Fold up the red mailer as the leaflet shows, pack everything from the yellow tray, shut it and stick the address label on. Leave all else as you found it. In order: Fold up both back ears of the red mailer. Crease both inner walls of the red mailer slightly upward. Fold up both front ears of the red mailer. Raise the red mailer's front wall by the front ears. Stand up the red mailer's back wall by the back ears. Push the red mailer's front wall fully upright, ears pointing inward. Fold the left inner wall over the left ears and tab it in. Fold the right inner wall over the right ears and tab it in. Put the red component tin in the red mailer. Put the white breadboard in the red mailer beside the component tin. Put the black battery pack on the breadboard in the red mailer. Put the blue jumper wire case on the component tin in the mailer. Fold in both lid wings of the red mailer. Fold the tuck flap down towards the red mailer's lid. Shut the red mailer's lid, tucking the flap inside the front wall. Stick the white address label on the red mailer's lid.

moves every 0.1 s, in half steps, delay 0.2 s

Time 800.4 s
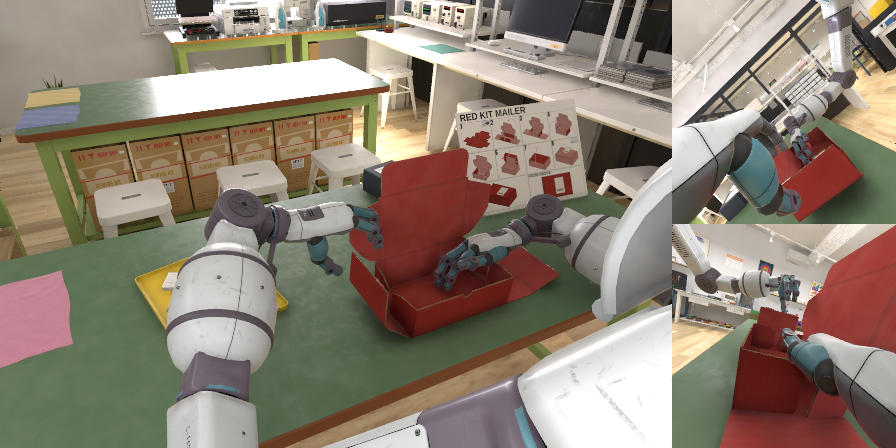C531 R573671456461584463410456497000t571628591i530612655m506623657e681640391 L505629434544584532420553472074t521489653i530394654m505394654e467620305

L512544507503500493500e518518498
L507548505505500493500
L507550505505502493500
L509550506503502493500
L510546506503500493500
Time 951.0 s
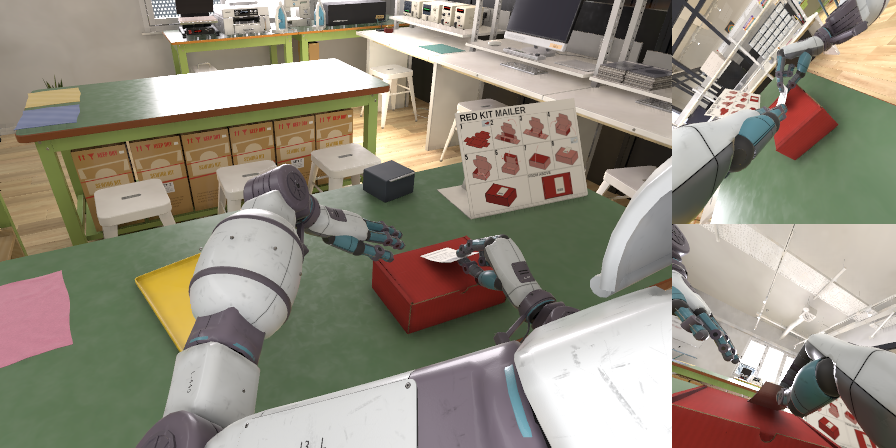C531 R564640443462547580498413550000t521552652i525567654m509556579e680653323 L500641442499597526408509462035t573372591i538323619m506311626e461611314

R501518496
R501506498
hold
hold
L537506515
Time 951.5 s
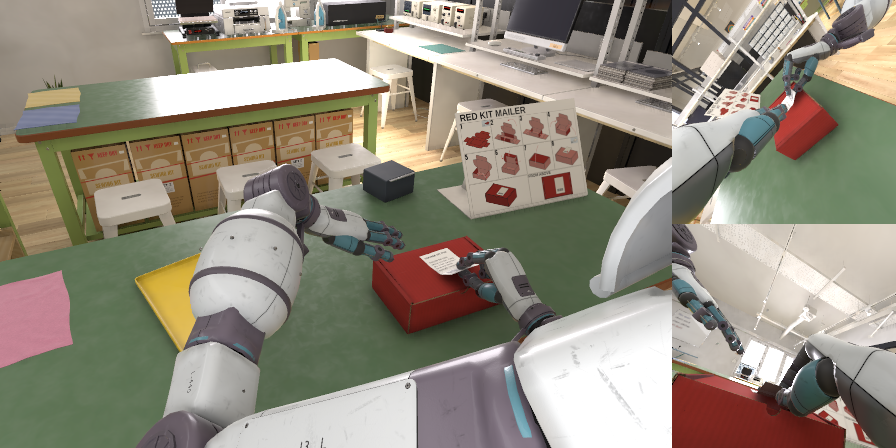C531 R564646441462546580498413549000t522552652i525567654m509556579e682652323 L500641442499597526408509462035t573372591i538323619m506311626e461611314

L576514532
L596518540
L592516538499498502500
L584518533
L569522527
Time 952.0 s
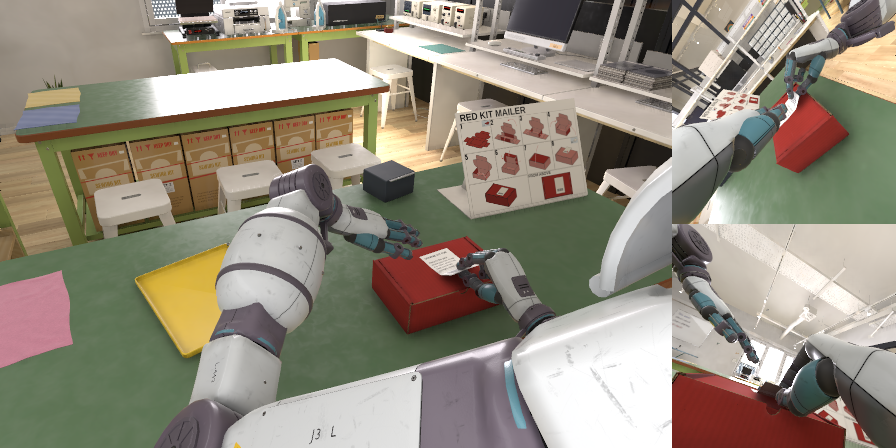C531 R564646441462547580498413550000t522552652i526566654m509556579e682652323 L512643447499597525408509462035t572372591i538323619m506311626e466614320

L541530516
L517536507
L504540501
L500540500
L500542500
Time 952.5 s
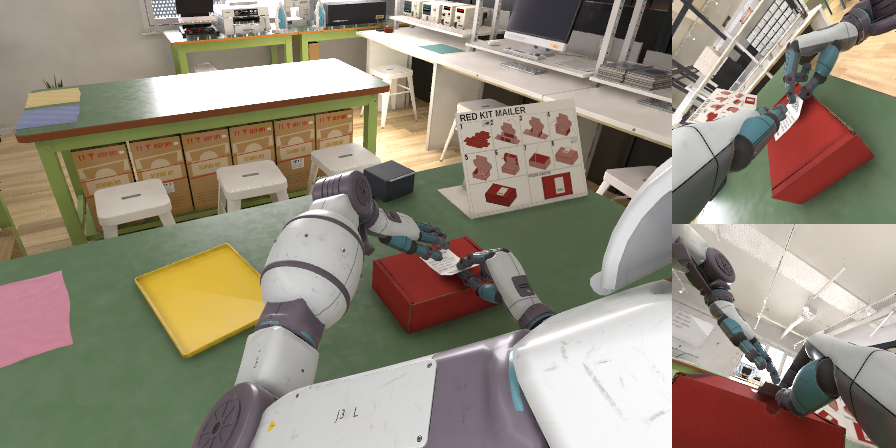C531 R564646441462547580498413550000t522552652i526566654m509556579e682652323 L527650453498597525408508462035t572372591i538323619m506311626e474619328

L500538500
L501526498
L501516498499500502500i501501502
L500486500
L497458497i502503504m502503503
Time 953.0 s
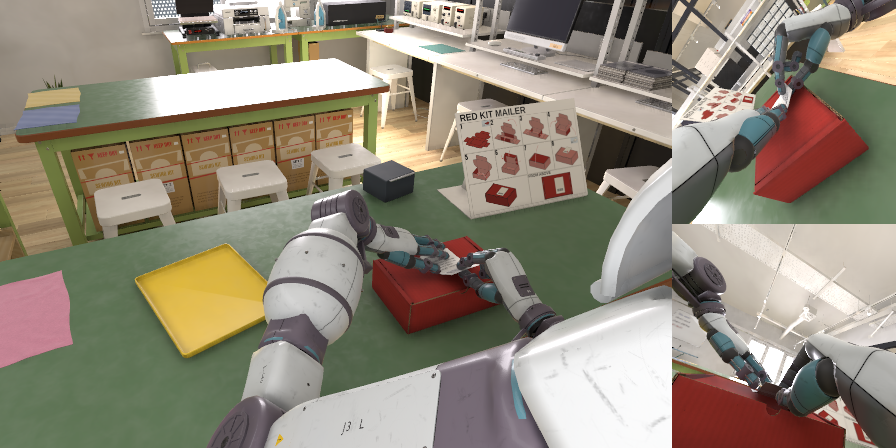C531 R564646441462547580498413550000t522552652i525567654m509556579e682652323 L527658453501597526408511462037t572372591i536320616m505309624e476622325

L486460480i501503504
L478484463i500501501m501500500
Rt504513496 L482514469m500499499
L492528488
L500536500
